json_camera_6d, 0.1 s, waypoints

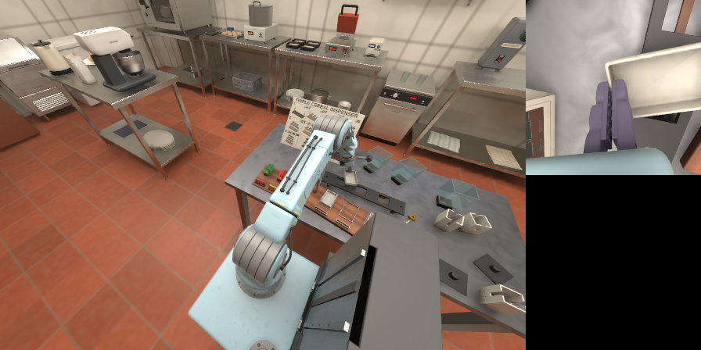R 470 -26 944, 42 64 64, -19 75 -63, 2. Base. Camera 778, 0 -65 -76
{"arm": {"position": [0.470, -0.026, 0.944], "rotation": [0.888, -0.146, -0.436, -0.186, 0.752, -0.632], "gripper": 0.002}, "base": [0.000, 0.000, 0.000]}

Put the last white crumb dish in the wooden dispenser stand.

{"arm": {"position": [0.465, -0.003, 0.924], "rotation": [0.873, -0.089, -0.480, -0.271, 0.730, -0.627], "gripper": 0.001}, "base": [0.000, 0.000, 0.000]}
